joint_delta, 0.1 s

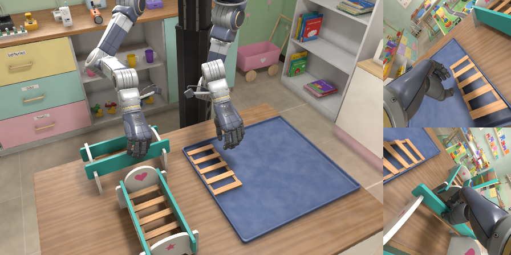R joints -2 62 -55 61 40 -64 -6, 609 90 894, 16 -11 -98, 60 80 1, 4, tips 16 34 125, 21 53 126, 4 53 125, -13 51 122, -28 51 109. L joints -17 24 30 111 -31 -96 19, 466 326 895, 0 0 -100, -68 -73 0, 30, tips 15 -24 124, 21 -69 125, 4 -69 125, -12 -70 122, -27 -72 109. Torso joints 555. Base. Camera 1225 517 1609, -71 -29 -64, -37 93 -1

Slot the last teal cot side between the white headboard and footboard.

R499490498494493513498496t501520493i499488495m500499499r500497499l500500500 L500500500500500500500501t500500500i500500500m500500500r500500500l500500500
